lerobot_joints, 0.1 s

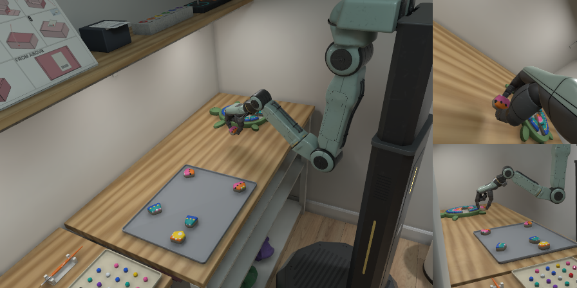R joints 1 0 126 -9 -77 4, 586 -26 88, 21 -11 -97, 97 -13 22, 19, tips 19 29 149, 20 80 150, 9 54 76, -14 51 67. Torso joints 626. Base. Camera -294 1056 893, 57 -62 -53, -77 -63 -9
{"j1.pos": 0.7, "j2.pos": 0.0, "j3.pos": 126.2, "j4.pos": -9.4, "j5.pos": -76.9, "j6.pos": 3.8, "grip.pos": 16, "thumb_x.pos": 19.5, "thumb_y.pos": 29.3, "thumb_z.pos": 148.7, "index_x.pos": 20.1, "index_y.pos": 80.2, "index_z.pos": 150.2, "middle_x.pos": 8.5, "middle_y.pos": 54.4, "middle_z.pos": 75.9, "ring_x.pos": -13.6, "ring_y.pos": 51.4, "ring_z.pos": 67.3, "t1.pos": 626.4, "forward.pos": 0.0, "left.pos": 0.0, "turn_left.pos": 0.0}

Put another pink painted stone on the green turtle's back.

{"j1.pos": 0.1, "j2.pos": 3.4, "j3.pos": 121.3, "j4.pos": -23.1, "j5.pos": -77.5, "j6.pos": 17.1, "grip.pos": 3, "thumb_x.pos": 20.5, "thumb_y.pos": 44.0, "thumb_z.pos": 145.0, "index_x.pos": 22.2, "index_y.pos": 65.2, "index_z.pos": 146.4, "middle_x.pos": 8.6, "middle_y.pos": 53.6, "middle_z.pos": 76.5, "ring_x.pos": -13.6, "ring_y.pos": 50.6, "ring_z.pos": 67.9, "t1.pos": 626.4, "forward.pos": 0.1, "left.pos": 0.0, "turn_left.pos": 0.0}
